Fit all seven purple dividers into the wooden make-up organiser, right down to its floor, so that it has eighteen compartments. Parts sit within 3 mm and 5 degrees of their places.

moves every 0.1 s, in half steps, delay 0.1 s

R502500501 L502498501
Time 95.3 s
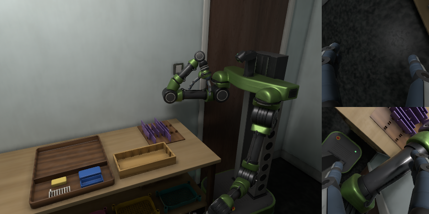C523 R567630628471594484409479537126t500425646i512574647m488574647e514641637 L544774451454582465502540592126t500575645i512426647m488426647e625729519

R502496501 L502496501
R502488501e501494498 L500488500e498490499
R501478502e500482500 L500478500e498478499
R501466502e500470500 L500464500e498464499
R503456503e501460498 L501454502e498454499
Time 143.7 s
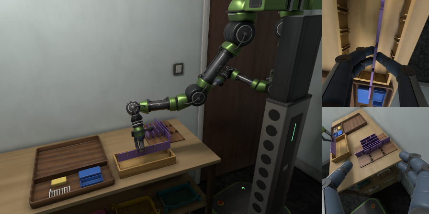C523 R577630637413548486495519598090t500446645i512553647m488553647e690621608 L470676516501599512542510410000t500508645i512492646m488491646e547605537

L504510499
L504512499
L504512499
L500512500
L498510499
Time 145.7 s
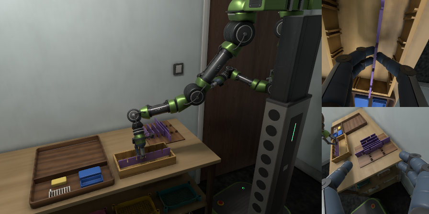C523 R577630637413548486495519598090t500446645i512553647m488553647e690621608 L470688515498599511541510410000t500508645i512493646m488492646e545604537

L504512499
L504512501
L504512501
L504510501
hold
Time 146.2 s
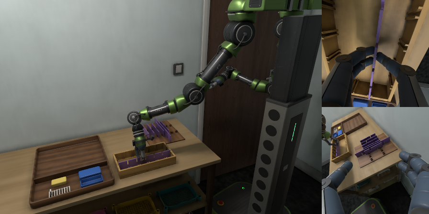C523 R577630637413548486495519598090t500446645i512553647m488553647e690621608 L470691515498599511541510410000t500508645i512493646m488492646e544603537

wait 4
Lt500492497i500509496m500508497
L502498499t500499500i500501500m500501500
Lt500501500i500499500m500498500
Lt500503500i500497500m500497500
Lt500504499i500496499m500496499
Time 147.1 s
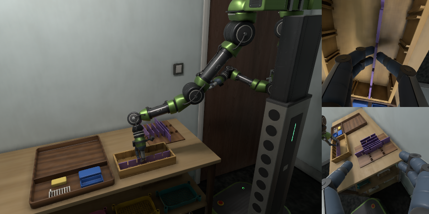C523 R578630637413548486495519598090t500446645i512553647m488553647e690621608 L470691515498599511541510409003t500510646i512490647m488490647e544603537

Lt500505500i500495500m500496500
Lt500504500i500496500m500497500
hold
L502488501
L504474501
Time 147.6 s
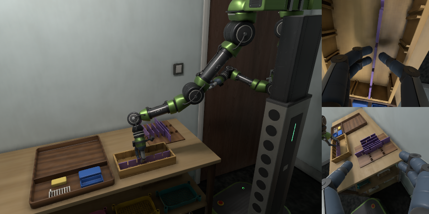C523 R577630637413548486495519598090t500446645i512553647m488553647e690621608 L470692515498599511541510409012t500515646i512486647m488486646e543602537

L508452508500506500500
L516430525500516500500
L529430552499532502500
L546450580499550502500
L557474599498564501500
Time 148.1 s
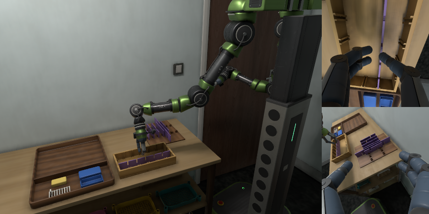C523 R577630637413548486495519598090t500446645i512553647m488553647e690621608 L472681521499599511530511405012t500515646i512486647m488486646e551608539

L563490609498570501500
L564496614498572501500
L564500614499572502500
L562500613499572502500
R502498499 L562498611499572502500
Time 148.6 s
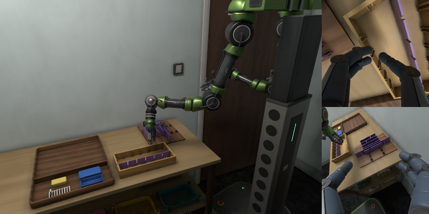C523 R577630637413548486495519598090t500446645i512553647m488553647e690621608 L485679545503600508479509403012t500515646i512486647m488486646e572617547

L562498611499572502500
L564498612499572502500
L564498614499572502500
L564498614499572502500
L560502611499570502500
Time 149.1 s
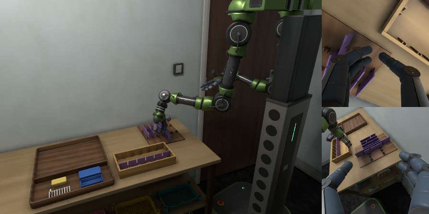C523 R577630637413548486495519598090t500446645i512553647m488553647e690621608 L499679569505600504431507428012t500515646i512486647m488486646e588620549

L558510604501566502500
L546520586501554502500
L534530557501536502500
L518530530502520501500
hold
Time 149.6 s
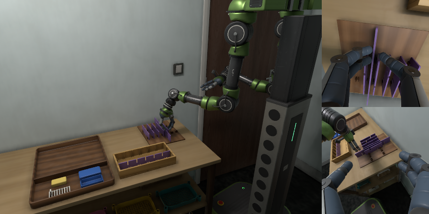C523 R578630637413548486495519598090t500446645i512553647m488553647e690621608 L509682588505600501408505461012t500515646i512486647m488486646e595621548

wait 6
L501500498
hold
hold
hold
L500506500
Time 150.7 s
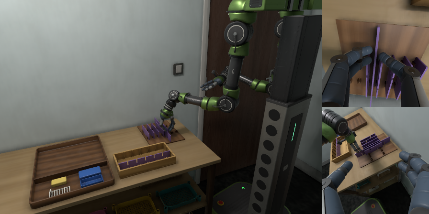C523 R578630637413548486495519598090t500446645i512553647m488553647e690621608 L509684589505600502407505463012t500515646i512486647m488486646e595621548

L500516500
L500526500
L500530500
L501528498
L501522498
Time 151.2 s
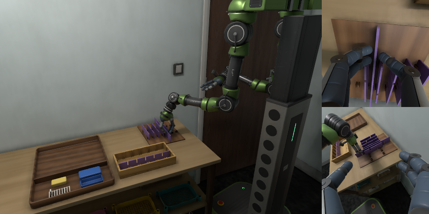C523 R578630637413548486495519598090t500446645i512553647m488553647e690621608 L509689589505600502407506463012t500515646i512486647m488486646e595621548

hold
L502506499
hold
hold
L502498501
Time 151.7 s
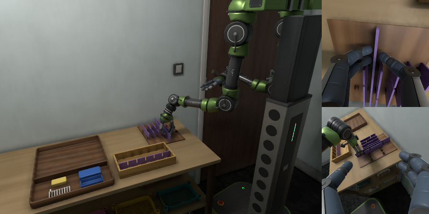C523 R578630637413548486495519598090t500446645i512553647m488553647e690621608 L509692589505600502407505463012t500515646i512486647m488486646e594621548

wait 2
Lt500495500i500505500m500503500
Lm500504500
Lt500495500i500505500m500504500
Lt500495500i500506500m500504500
Lt500495500i500506500m500504500
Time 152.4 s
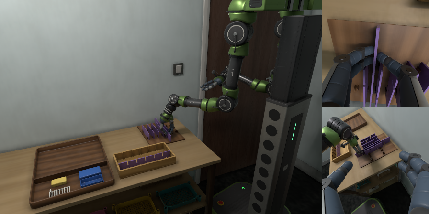C523 R578630637413548486495519598090t500446645i512553647m488553647e690621608 L509691589505600502407505463003t500510646i512490647m488490646e594621548

Lt500500499i500501499m500504500
Lt500497499i500503499m500501500
Lt500489495i500509496m500506497
Lt500481490i500515493m500511494
Lt500477487i500519491m500516492
L501496498
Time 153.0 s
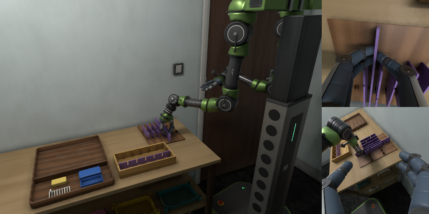C523 R578630637413548486495519598090t500446645i512553647m488553647e690621608 L509691589505600502407505463000t500508645i512492647m488491646e594621548

L501484498t500480489i500519491
L502468499m500517492
L502442499
L504418501
L512402503
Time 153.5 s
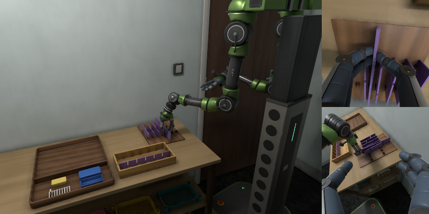C523 R577630637413548486495519598090t500446645i512553647m488553647e690621608 L509685589505600502407505463000t500507645i512492647m488491646e595621548

L526402510
L555424520505498497500
L581456531507498496500
L595488537510498494500
L595516537510500494500
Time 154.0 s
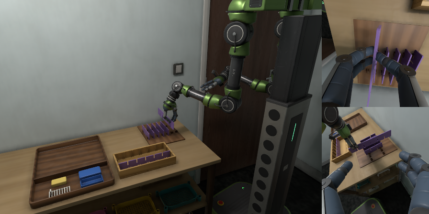C523 R577630637413548486495519598090t500446645i512553647m488553647e690621608 L518669593506600505408507463000t500507645i512492647m488491646e601621544

L570548526509500496500
L541570516
L517572505
L506556502
L502532499
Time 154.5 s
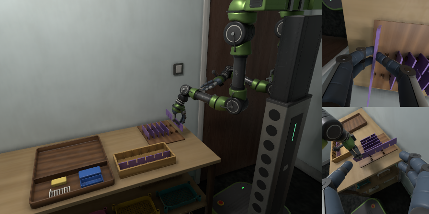C523 R578630637413548486495519598090t500446645i512553647m488553647e690621608 L530681598508599509408511463000t500507645i512492647m488491646e605621540

hold
hold
hold
L501498498500498500500
L500502500501496498500
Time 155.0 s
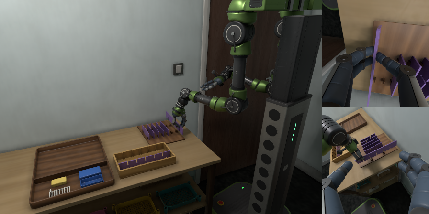C523 R578630637413548486495519598090t500446645i512553647m488553647e690621608 L530684598508599509408511463000t500507645i512492647m488491646e605621540

L498506499501492496500
L498510499t500481490m500518491
L500512500
L502512499
L502512499
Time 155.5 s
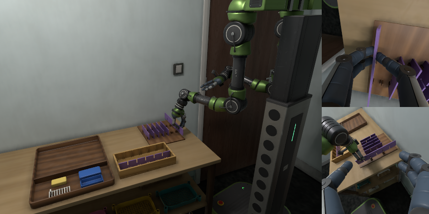C523 R578630637413548486495519598090t500446645i512553647m488553647e690621608 L530686598510599510409513460000t500507645i512492647m488491646e604621541

L502512499
L501512498
L500512500
L500512500
L502514499
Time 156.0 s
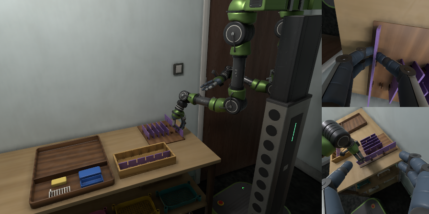C523 R578630637413548486495519598090t500446645i512553647m488553647e690621608 L530689598509599509409513460000t500507645i512492647m488491646e603621541

L502514499
L502512499
L502508499
hold
hold
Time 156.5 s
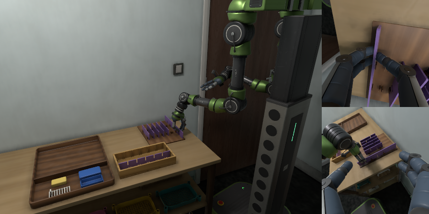C523 R578630637413548486495519598090t500446645i512553647m488553647e690621608 L530691598509599509409513460000t500507645i512492647m488491646e603621541

hold
Lt500483492i500517492m500517492
Lt500492497i500508497m500508497
Lt500501500i500499500m500499500
Lt500501500i500498500m500498500
L500500500t500502500i500497500m500497500
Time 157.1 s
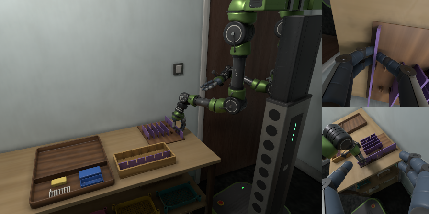C523 R578630637413548486495519598090t500446645i512553647m488553647e690621608 L530692598509599510409512460001t500509645i512491647m488490647e603621541

Lt500503500i500496500m500496500
Lt500505500i500495500m500496500
Lm500497500
Lt500503500i500498500m500499500
hold
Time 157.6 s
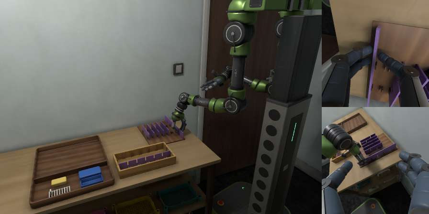C523 R578630637413548486495519598090t500446645i512553647m488553647e690621608 L530692598509599510409513460012t500515645i512486647m488486647e603621542

L502498499t500501500
L502488499
L502472499
L491448504
L474428509498500499500
L445432520496502501500
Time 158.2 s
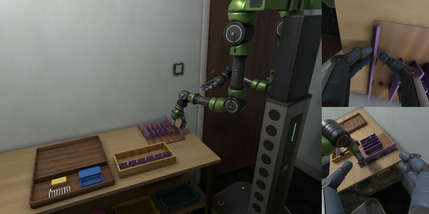C523 R578630637413548486495519598090t500446645i512553647m488553647e690621608 L528684598509599510409512460013t500515645i512486647m488486647e602621542

L418454533495502503500
L395478541493504504500
L386492545492504506500
L388502543492504506500
L395510541
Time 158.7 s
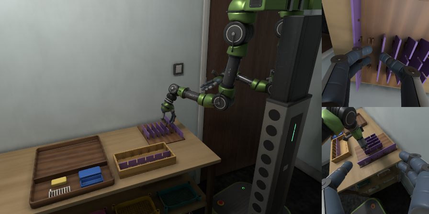C523 R577630637413548486495519598090t500446645i512553647m488553647e690621608 L509679606507600505408509461013t500515645i512486647m488486647e590620553

L419520531496502505500
L449528519
L477524508
L493514502499500502500
hold
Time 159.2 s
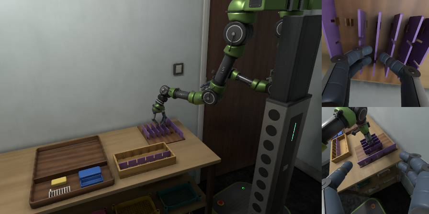C523 R577630637413548486495519598090t500446645i512553647m488553647e690621608 L495684611505600502408506462013t500515645i512486647m488486647e576617563

hold
hold
L502512499
L502526499
L502534499
L502532499
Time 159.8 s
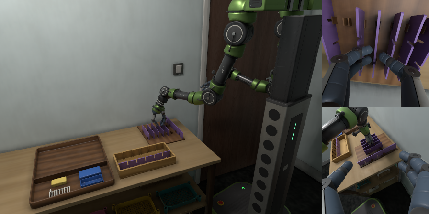C523 R578630637413548486495519598090t500446645i512553647m488553647e690621608 L495687611505600502408505462013t500515645i512486647m488486647e575616564

L502522501
hold
hold
hold
hold
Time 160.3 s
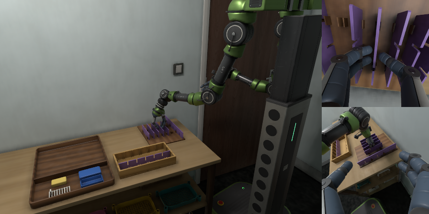C523 R577630637413548486495519598090t500446645i512553647m488553647e690621608 L495691611505600502408506462013t500515645i512486647m488486647e575616564

hold
Lt500495500i500506499m500505500
hold
Lt500495500i500506500m500505500
Lt500495500i500505500m500506500
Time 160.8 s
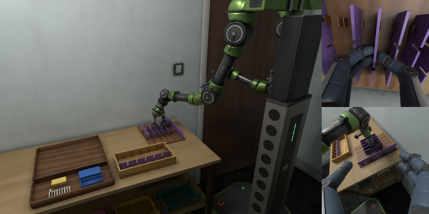C523 R578630637413548486495519598090t500446645i512553647m488553647e690621608 L495691611505600502408505462004t500511646i512490647m488490647e575616564

Lt500495500i500505500m500506500
Lt500497499i500503499m500503499
Lt500490495i500508496m500507496
Lt500483490i500513493m500512493
L501490498t500481489i500515492m500514492
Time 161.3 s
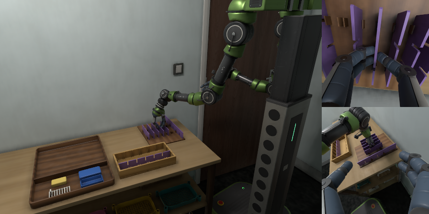C523 R578630637413548486495519598090t500446645i512553647m488553647e690621608 L495691611505600502408505462000t500509646i512492647m488492647e575616564

L501474498t500482490i500515493m500515493
L501448498t500483491
L502418499
L500400485
L498396462
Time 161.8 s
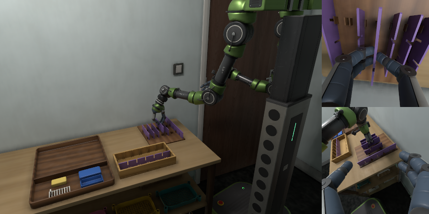C523 R577630637413548486495519598090t500446645i512553647m488553647e690621608 L495681611505600502408505462000t500508644i512492646m488492646e576616563

L494416432
L490448402502498501500
L489476383
L488492374504498501500
L486498371
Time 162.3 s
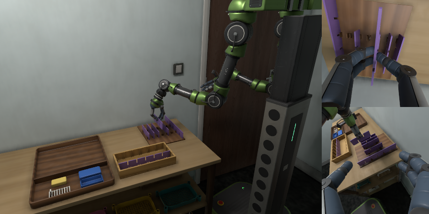C523 R578630637413548486495519598090t500446645i512553647m488553647e690621608 L493668591505600504408506461000t500508644i512492646m488492646e582619554

L486500371504498499500
L488498372
L488498372502498501500
L488498372502498501500
L486498371504498501500
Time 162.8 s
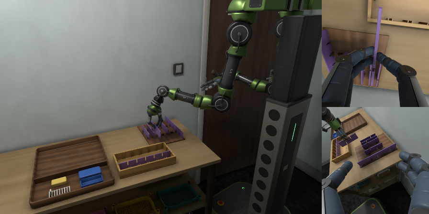C523 R577630637413548486495519598090t500446645i512553647m488553647e690621608 L490668566505600506408507460000t500508644i512492646m488492646e586620549

L488498372
L488498372502498501500
L489506376502498501500
L489518383502498501500
L491532406
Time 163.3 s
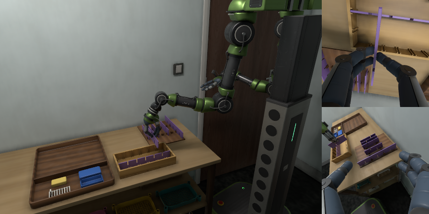C523 R577630637413548486495519598090t500446645i512553647m488553647e690621608 L486669536505599510409509459000t500508644i512492646m488492646e585620544

L494538440
L499534473
L502520492
hold
hold
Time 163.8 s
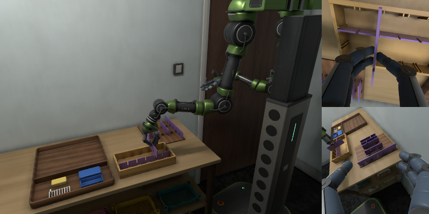C523 R577630637413548486495519598090t500446645i512553647m488553647e690621608 L485676528505599510409508459000t500508644i512492646m488492646e584620543

hold
L502498499
hold
L502500501501502498500t500484492i500516492
L502502501501506498500
L502504501
L502508501
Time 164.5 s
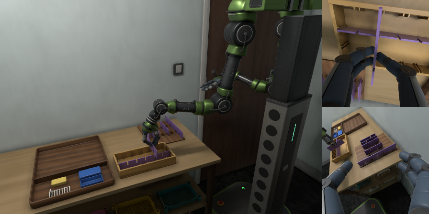C523 R577630637413548486495519598090t500446645i512553647m488553647e690621608 L485676529506599510408509461000t500508645i512492646m488492646e584620543

L502510501
L502510501
L502510499500500500500
L505510497
L505512495
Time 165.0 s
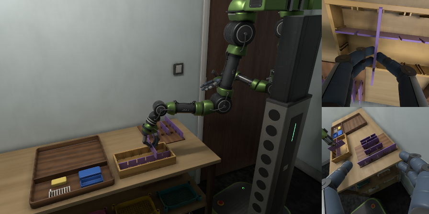C523 R577630637413548486495519598090t500446645i512553647m488553647e690621608 L485678529506599510408509462000t500508645i512492646m488492646e583620543

L505512495498500499500
L503512497496500499500
L502510501494500498500
L501510502493500496500
L501512504493500496500
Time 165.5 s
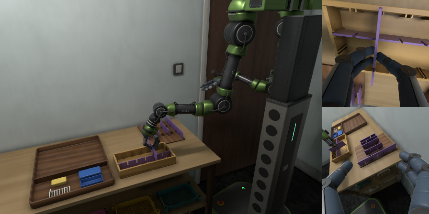C523 R577630637413548486495519598090t500446645i512553647m488553647e690621608 L485681528507599508408509461000t500508645i512492646m488492646e583620543

L499512504492500498500
L499512504494500498500
L501510502
L502510501
L502512501
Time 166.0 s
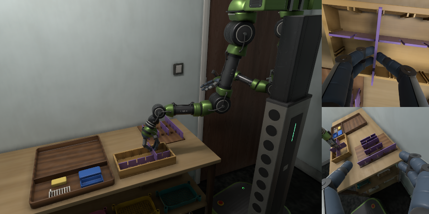C523 R577630637413548486495519598090t500446645i512553647m488553647e690621608 L485684529509600503408510461000t500508645i512492646m488492646e582620543

L502512501
L502512501
L502512499
L502512499
L502512499
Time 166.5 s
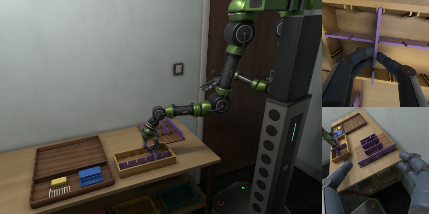C523 R577630637413548486495519598090t500446645i512553647m488553647e690621608 L485688529509600503408510461000t500508645i512492646m488492646e581619543

L502512501
L502512501
L502512501
L502512499
hold
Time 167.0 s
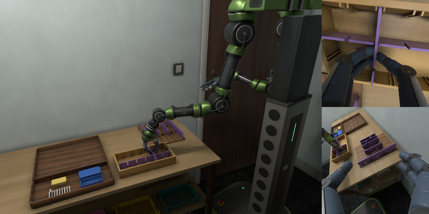C523 R577630637413548486495519598090t500446645i512553647m488553647e690621608 L485690529509600503408510461000t500508645i512492646m488492646e581619543

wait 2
Lt500489495i500511495m500510495
Lt500497499i500503499m500502499
Lt500501500i500499500m500499500
Lt500502500i500498500m500498500
Lt500503500i500497500m500497500
Lt500504500i500496500m500496500
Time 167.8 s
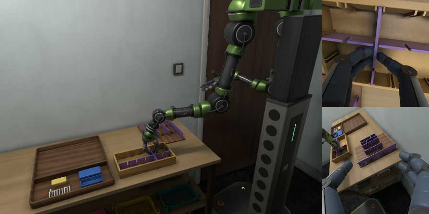C523 R577630637413548486495519598090t500446645i512553647m488553647e690621608 L485691529509600503408510461003t500510645i512490647m488490647e581619543

hold
hold
Lt500502500
Li500499500
L504492501
L504478501
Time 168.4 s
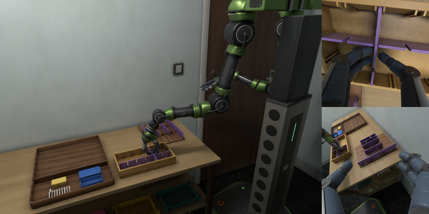C523 R577630637413548486495519598090t500446645i512553647m488553647e690621608 L485691529509600503408510461011t500515645i512486647m488486647e581619543

L500460506
L498436522
L493428548
L486444579499500502500
L480468607
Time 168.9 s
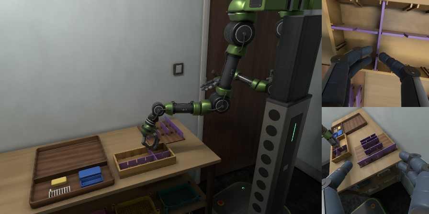C523 R577630637413548486495519598090t500446645i512553647m488553647e690621608 L484680536509600503408509461012t500515645i512486647m488486647e581619544

L478486621499502502500
L477494626499502502500
L477496626
L477498626501500504500
L477498626
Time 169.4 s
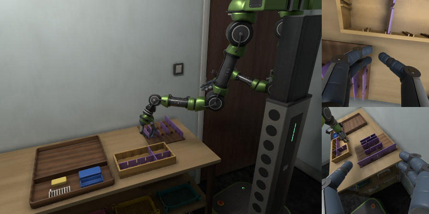C523 R577630637413548486495519598090t500446645i512553647m488553647e690621608 L479679560508600502408508462012t500515645i512486647m488486647e576618549

L477498626
L476496628499500502500
L477500626499502502500
L478506623499502504500
L480514607
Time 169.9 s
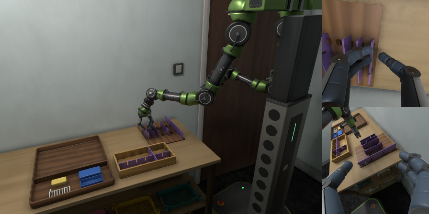C523 R577630637413548486495519598090t500446645i512553647m488553647e690621608 L473679588506600501408506462012t500515645i512486647m488486647e566614559

L487524575501500502500
L494528544
L499520518
hold
hold
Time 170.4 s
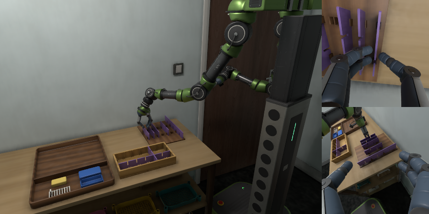C523 R577630637413548486495519598090t500446645i512553647m488553647e690621608 L470684601505600501408505462012t500515645i512486647m488486647e559609567

hold
hold
L502512499
L503526497
L503534497
L502532499
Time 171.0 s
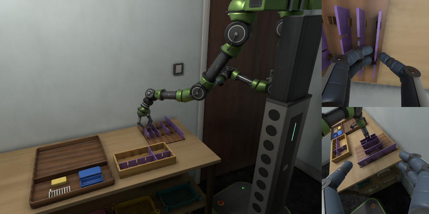C523 R577630637413548486495519598090t500446645i512553647m488553647e690621608 L470687601505600502408505462012t500515645i512486647m488486647e558609567

L502520499
hold
hold
hold
Lt500497501i500505500m500504500
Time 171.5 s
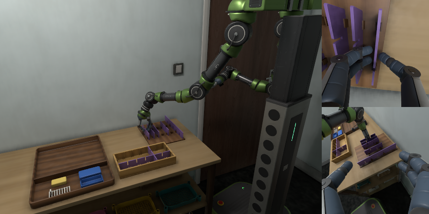C523 R577630637413548486495519598090t500446645i512553647m488553647e690621608 L470691601505600502408505462012t500515645i512486647m488486647e557608567

Lt500496501m500505500
Lt500496500i500505500m500505500
Lt500494500i500506500m500505500
L502496501t500494500i500506500m500505500
L502482501t500497499i500503499m500503499
